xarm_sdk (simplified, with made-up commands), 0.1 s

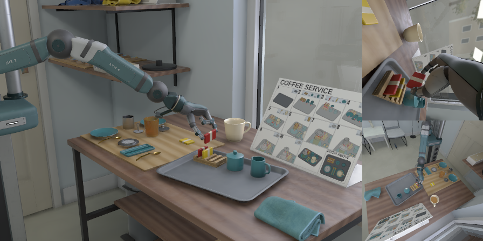R 470 700 105, 57 18 -80, -6 98 17, 32, tips 17 15 125, 15 78 125, 7 46 63. Base. Camera 1595 -168 586, -80 53 -29, 56 83 -2
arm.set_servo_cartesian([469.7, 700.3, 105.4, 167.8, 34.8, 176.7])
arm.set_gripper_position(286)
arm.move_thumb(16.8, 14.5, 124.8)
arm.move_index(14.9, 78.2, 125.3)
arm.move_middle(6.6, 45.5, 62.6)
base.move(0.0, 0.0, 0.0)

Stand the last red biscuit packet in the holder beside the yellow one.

arm.set_servo_cartesian([480.8, 697.0, 99.7, 172.3, 42.4, 184.3])
arm.set_gripper_position(153)
arm.move_thumb(16.9, 26.2, 123.6)
arm.move_index(15.9, 67.0, 123.6)
arm.move_middle(6.6, 45.5, 62.5)
